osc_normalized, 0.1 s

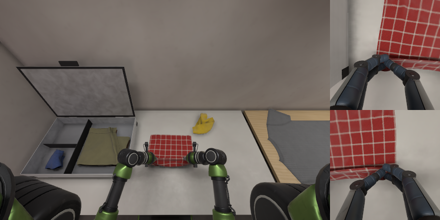R 341 -157 92, 25 0 -97, 0 -100 0, 0, tips 0 -7 146, 12 3 147, -12 4 146. L 340 96 92, 25 1 -97, 1 -100 0, 0, tips 0 6 145, 12 -1 146, -12 -4 147. Base. Head 0 52. Camera 105 0 882, 62 0 -79, 0 -100 0

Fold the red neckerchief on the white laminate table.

[0.000, 0.000, 0.000, 0.000, 0.000, 0.000, 1.00, 0.000, 0.000, 0.000, 0.000, 0.000, 0.000, 0.000, 0.000, 0.000, 0.000, 0.000, 0.000, 0.000, 0.000, 0.000, 1.00, 0.000, 0.000, 0.000, 0.000, 0.000, 0.000, 0.000, 0.000, 0.000, 0.000, 0.000, 0.000, 0.000, 0.000]
